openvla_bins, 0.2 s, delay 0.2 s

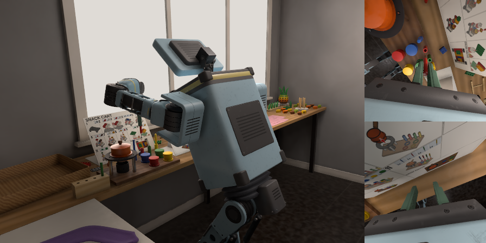R 145 74 1821, 4 97 22, 86 -14 48, 40. L -246 13 1585, 5 97 22, -11 -21 97, 11. Base. Camera 584, -4 -97 -22

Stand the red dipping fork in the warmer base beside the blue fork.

128 128 128 128 128 128 93 128 138 131 128 128 128 20 128 128 128
